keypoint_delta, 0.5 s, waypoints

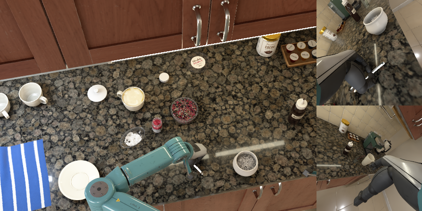R 467 1293 452, 0 100 0, 57 0 82, 96, tips 15 -12 123, 21 106 124, 4 106 125. L 72 1576 595, -13 98 -11, -75 -17 -63, 0, tips 18 -34 107, 20 -49 106, 7 -44 66. Camera 1579, -3 88 47, 100 4 0

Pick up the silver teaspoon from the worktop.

R500500500 L500477500500500500500499500t501481487i502513491m500499498
